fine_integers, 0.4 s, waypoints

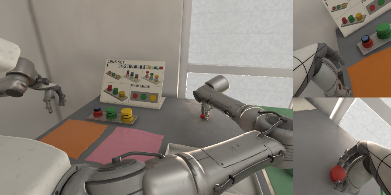R 744 -493 891, 2 0 -100, 100 -8 2, 35, tips 13 19 134, 27 71 136, 6 70 135, -11 43 66. L 566 230 991, 0 0 -100, -100 0 0, 60, tips 12 -13 134, 26 -89 136, 7 -89 135, -11 -43 71. Base. Camera -79 -308 1338, 91 14 -40, 15 -99 -2
74380,-49274,89143,23016,21209,217,3472,1346,1937,13396,2681,7101,13554,644,6958,13497,-1064,4344,6568,56575,23049,99119,-22199,22195,10,5979,1234,-1261,13412,2575,-8859,13562,672,-8862,13536,-1063,-4334,7088,0,0,0

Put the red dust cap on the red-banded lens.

73498,-43339,95143,22807,21286,239,2089,1544,4730,12702,2334,5549,13086,644,5858,13097,-1067,4526,6069,56420,23115,99164,-22103,22289,12,6041,1178,-1228,13410,2588,-8850,13572,667,-8831,13516,-1066,-4347,7074,-15,16,-1
